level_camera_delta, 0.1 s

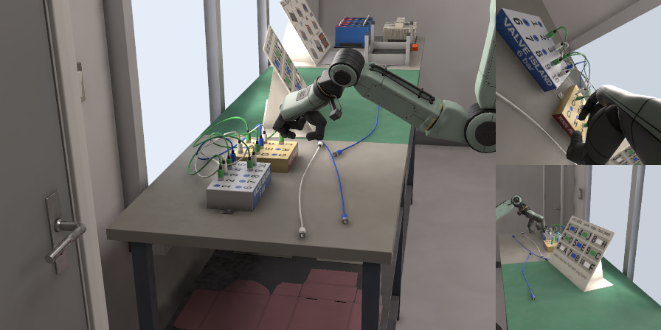R 116 581 1731, 12 88 46, -95 -3 30, 13, tips 22 34 128, 23 79 130, 8 52 89, -13 48 79. Base. Camera 673, -1 35 94, 100 4 0

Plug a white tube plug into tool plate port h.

R513504513488528503501t500500500i500500500m500500500r500500499 B500500500
